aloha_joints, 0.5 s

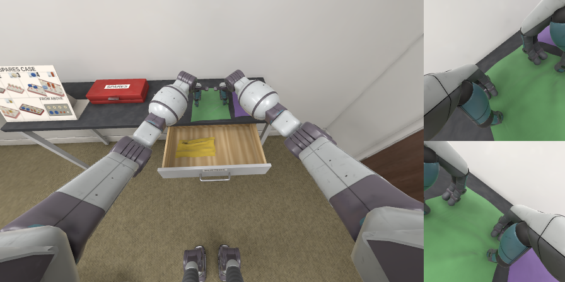R joints 70 19 -52 62 31 -57 29, 930 -110 820, 1 0 -100, 99 11 1, 32, tips 22 34 152, 30 87 155, 6 87 154. L joints 65 10 -38 60 19 -61 23, 930 66 821, 1 0 -100, -99 10 -1, 42, tips 21 -26 153, 30 -88 155, 6 -89 154. Torso joints 517. Base. Head -2 56. Camera 159 -3 1477, 56 -2 -83, -4 -100 0
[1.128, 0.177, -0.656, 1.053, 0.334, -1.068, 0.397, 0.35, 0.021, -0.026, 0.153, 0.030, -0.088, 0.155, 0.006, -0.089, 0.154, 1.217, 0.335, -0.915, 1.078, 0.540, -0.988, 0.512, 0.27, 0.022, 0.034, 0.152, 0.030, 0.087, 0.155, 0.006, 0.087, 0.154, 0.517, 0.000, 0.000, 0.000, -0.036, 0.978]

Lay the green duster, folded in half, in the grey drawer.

[1.128, 0.175, -0.657, 1.045, 0.334, -1.064, 0.395, 0.26, 0.022, -0.034, 0.152, 0.030, -0.081, 0.154, 0.006, -0.084, 0.154, 1.215, 0.334, -0.916, 1.073, 0.539, -0.985, 0.511, 0.10, 0.023, 0.046, 0.150, 0.030, 0.076, 0.153, 0.006, 0.080, 0.153, 0.516, 0.000, 0.000, 0.000, -0.037, 0.977]
